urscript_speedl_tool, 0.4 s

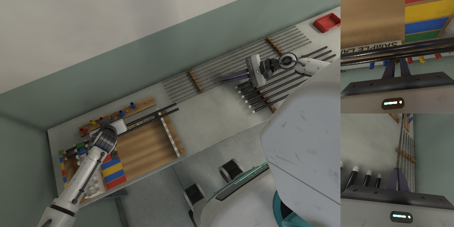R 201 747 472, -81 58 9, -33 -58 75, 6. L -324 743 282, -26 76 59, -91 0 -40, 16. Base. Camera 775, -7 92 38, 100 8 0

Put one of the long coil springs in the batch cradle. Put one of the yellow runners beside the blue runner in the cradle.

speedl(in_tool([0.004, 0.029, -0.050, 0.00, 0.00, 0.00]), a=5) # right
rq_move(255) # right
speedl(in_tool([-0.036, 0.001, -0.044, 0.00, 0.01, 0.01]), a=5) # left
rq_move(231) # left
set_base([0.000, 0.000, 0.000])
